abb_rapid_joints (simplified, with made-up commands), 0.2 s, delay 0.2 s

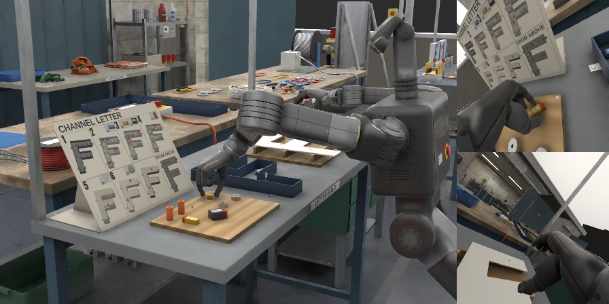R joints 68 88 -55 136 19 -70 80, 490 -395 159, 60 -22 -77, 72 -26 64, 86, tips 15 -4 124, 21 98 125, 4 97 125, -12 98 122, -28 98 106. L joints 121 45 -124 114 58 -75 105, 530 242 17, 5 3 -100, -88 -48 -6, 14, tips 15 -26 124, 16 -67 126, 6 -43 74, -10 -40 66, -22 -39 59. Torso joints 210. Base. Camera -293 1635 566, 46 -85 -25, -88 -48 1
T_ROB_R: MoveAbsJ [67.9,88.1,-55.5,136.5,18.8,-69.9,80.3], v10, fine, tool0;
T_ROB_R: g_MoveTo 86.3;
T_ROB_R: Set_thumb [15.0,-3.8,124.2];
T_ROB_R: Set_index [21.0,97.6,125.3];
T_ROB_R: Set_middle [4.1,97.3,125.3];
T_ROB_R: Set_ring [-12.4,98.0,121.6];
T_ROB_R: Set_little [-28.2,98.0,105.7];
T_ROB_L: MoveAbsJ [121.4,45.0,-123.6,114.4,57.6,-74.8,104.9], v10, fine, tool0;
T_ROB_L: g_MoveTo 14.0;
T_ROB_L: Set_thumb [15.1,-26.3,124.0];
T_ROB_L: Set_index [15.6,-67.4,125.5];
T_ROB_L: Set_middle [6.4,-43.2,74.1];
T_ROB_L: Set_ring [-9.5,-40.2,66.3];
T_ROB_L: Set_little [-21.6,-39.3,59.4];
Set_torso [210.2];
Set_base [0.0,0.0,0.0];

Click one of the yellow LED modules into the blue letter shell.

T_ROB_R: g_MoveTo 86.5;
T_ROB_R: Set_thumb [15.2,-4.1,123.9];
T_ROB_R: Set_index [20.9,97.4,124.9];
T_ROB_R: Set_middle [4.1,97.0,125.3];
T_ROB_R: Set_ring [-12.5,98.4,121.7];
T_ROB_R: Set_little [-28.2,97.8,105.7];
T_ROB_L: g_MoveTo 4.4;
T_ROB_L: Set_thumb [15.2,-32.1,125.0];
T_ROB_L: Set_index [15.7,-57.8,125.6];
T_ROB_L: Set_ring [-9.5,-40.2,66.4];
T_ROB_L: Set_little [-21.4,-39.3,59.1];
